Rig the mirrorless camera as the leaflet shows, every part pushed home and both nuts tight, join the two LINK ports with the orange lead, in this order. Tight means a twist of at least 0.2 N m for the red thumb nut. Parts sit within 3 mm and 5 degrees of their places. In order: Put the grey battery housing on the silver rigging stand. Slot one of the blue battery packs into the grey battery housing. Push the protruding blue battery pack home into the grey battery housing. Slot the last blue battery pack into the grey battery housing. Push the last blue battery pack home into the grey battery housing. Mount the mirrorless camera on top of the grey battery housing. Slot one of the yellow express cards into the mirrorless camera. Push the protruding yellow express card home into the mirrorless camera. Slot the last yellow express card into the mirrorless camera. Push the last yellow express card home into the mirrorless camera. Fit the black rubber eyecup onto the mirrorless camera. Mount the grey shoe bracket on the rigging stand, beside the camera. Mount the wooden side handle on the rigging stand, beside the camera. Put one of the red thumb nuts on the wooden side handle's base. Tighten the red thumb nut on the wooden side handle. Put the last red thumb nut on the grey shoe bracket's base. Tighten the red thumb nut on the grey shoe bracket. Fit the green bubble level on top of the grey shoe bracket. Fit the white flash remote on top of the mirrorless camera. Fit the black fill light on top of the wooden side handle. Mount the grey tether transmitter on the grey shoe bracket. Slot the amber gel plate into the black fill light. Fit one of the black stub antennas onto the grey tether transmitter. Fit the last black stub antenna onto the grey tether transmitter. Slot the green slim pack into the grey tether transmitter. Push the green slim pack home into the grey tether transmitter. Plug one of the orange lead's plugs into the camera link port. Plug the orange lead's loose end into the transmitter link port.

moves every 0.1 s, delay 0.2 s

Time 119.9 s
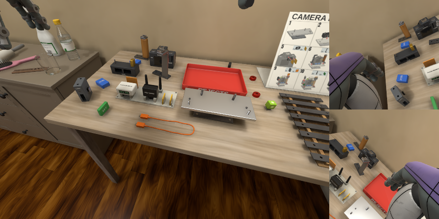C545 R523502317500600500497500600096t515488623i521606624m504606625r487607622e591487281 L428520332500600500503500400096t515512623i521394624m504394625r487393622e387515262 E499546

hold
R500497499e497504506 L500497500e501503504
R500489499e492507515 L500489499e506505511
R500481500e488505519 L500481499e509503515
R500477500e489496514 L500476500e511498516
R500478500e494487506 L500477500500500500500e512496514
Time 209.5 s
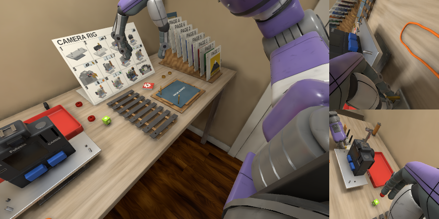C542 R489525329500600500400500498059t515509624i521584625m504584625r487584621e572522335 L398597262460586533437500423000t515462625i524447627m507446626r490460566e406534159 E450543

L499499500t502480491r500500497
L500493501i497510495r500500497
L501485501t502482492
L505475500r500500497
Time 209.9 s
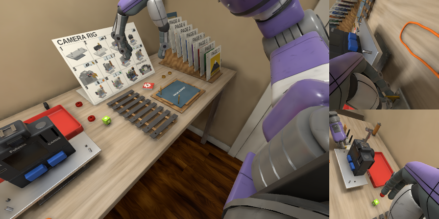C542 R490525329500600500400500498059t515509624i521584625m504584625r487584621e572522335 L397596262460586532437500423000t515460624i524446626m506446625r490460562e406534159 E450543

L511466500499500499500
L520459499
L527457499498500499500r500499498
L531458501498500498500e499484503
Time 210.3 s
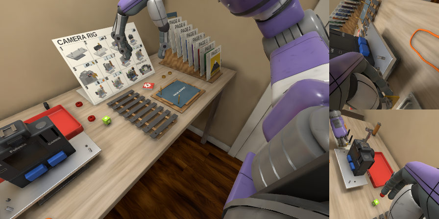C542 R490525329500600500400500498059t515509624i521584625m504584625r487584621e572522335 L401585262460586532437499423000t515460624i523446625m506446625r490460559e406530157 E450543

L534459505498501498500e496481509
L535465512497501498500r500499498
L537471519497500498500
L537479529497500498500
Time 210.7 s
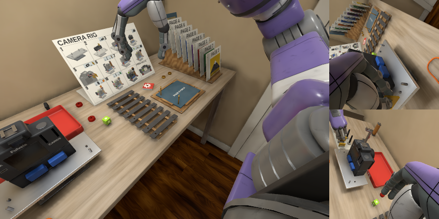C542 R489525329500600500400500498059t515509624i521584625m504584625r487584621e572522335 L414568263462588530436498423000t515460624i523446625m506446625r490459557e405523161 E450543

L536489535497500498500
L535495539498501497500e492488556
L532498540498501497500e497487556
L527500540
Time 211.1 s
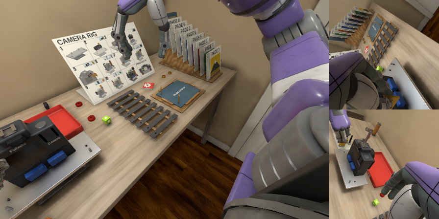C542 R490525329500600500400500498059t515509624i521584625m504584625r487584621e572521335 L429560276465590525436497423000t515460624i523446625m506446625r490458556e400517181 E450543

L521500538499500499500
L507500527
L497500515500500499500
L493500505
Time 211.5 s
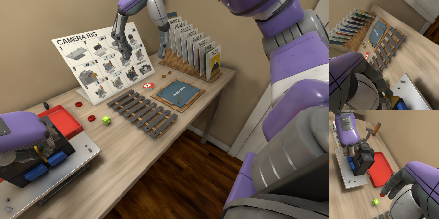C542 R490525329500600500400500498059t515509624i521584625m504584625r487584621e572521335 L439560292467591523436496423000t515460624i523446625m506446625r490458556e401515200 E450543

L497500501
hold
hold
L499500500502500500500
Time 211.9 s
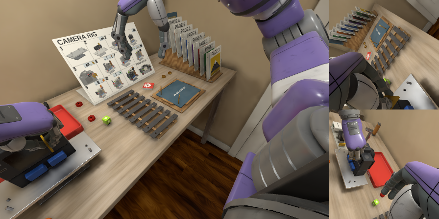C542 R490525329500600500400500498059t515509624i521584625m504584625r487584621e572522335 L437560294468592523436497423000t515460624i523446625m506446625r490458556e401515201 E450543

L497500500503500499500
L497501500504501498500
L497501500504501498500
L497501500
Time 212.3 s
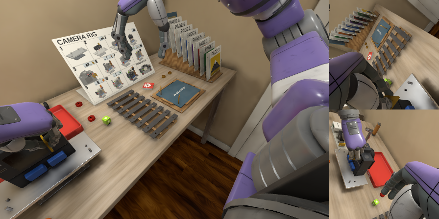C542 R490525329500600500400500498059t515509624i521584625m504584625r487584621e572522335 L437560294468591526436500423000t515460624i523446625m506446625r490458556e400517199 E450543

L497500501
L498500502
L498500502
hold
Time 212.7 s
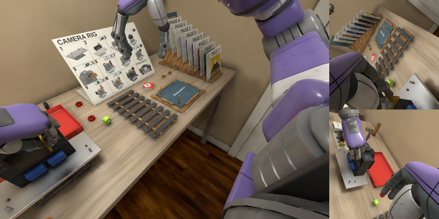C542 R490525329500600500400500498059t515509624i521584625m504584625r487584621e572522335 L436560295470591529435503424000t515460624i523446625m506446625r490458556e400518197 E450543

hold
hold
L500499500
L500497500
L500498500501500501500
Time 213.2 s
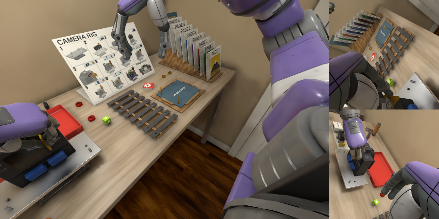C542 R490525329500600500400500498059t515509624i521584625m504584625r487584621e572522335 L435560295470591529435503424000t515460624i523446625m506446625r490458556e400518197 E450543

L500500501502500503500
L499501501503500504500
L499501501504500505500
L498502501504500505500
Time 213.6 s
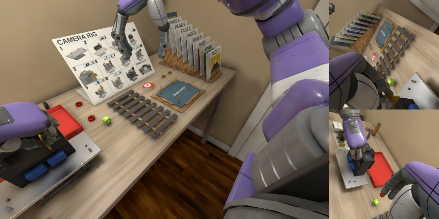C542 R490525329500600500400500498059t515509624i521584625m504584625r487584621e572522335 L435560295468590531435502424000t515460624i523446625m506446625r490458556e400518197 E450543

L498503502504500504500
L497503502504500504500
L497502502503500504500
L497502502503500504500e500498499
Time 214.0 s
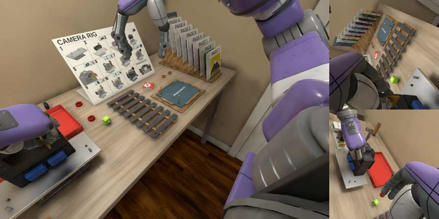C542 R490525329500600500400500498059t515509624i521584625m504584625r487584621e572522335 L434561296462585535435502424000t515460624i523446625m506446625r490458556e400519197 E450543

L498502502503500504500
hold
L499501500501500501500
hold
